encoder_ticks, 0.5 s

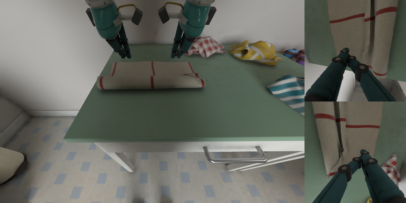R joints 85 45 -82 95 70 -68 67, 529 -91 883, 30 6 -95, 95 9 30, 0, tips 0 18 143, 12 21 158, -12 21 158. L joints 80 45 -77 96 66 -72 66, 528 98 881, 31 -5 -95, -95 9 -31, 0, tips 0 -20 143, 12 -24 158, -12 -24 158. Torso joints 487. Base. Head 0 49. Camera 186 0 1041, 66 0 -75, 0 -100 0
3010,2556,1115,3127,2843,1273,2809,0,0,18,143,12,21,158,-12,21,158,2959,2559,1176,3138,2803,1232,2795,0,0,-20,143,12,-24,158,-12,-24,158,487,0,0,2048,2047,2603

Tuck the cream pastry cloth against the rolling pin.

2955,2610,1071,3316,2522,1331,2988,0,0,34,126,12,14,157,-12,14,157,2895,2616,1135,3326,2500,1301,2945,0,0,-38,127,12,-12,157,-12,-16,157,488,0,0,2048,2045,2602
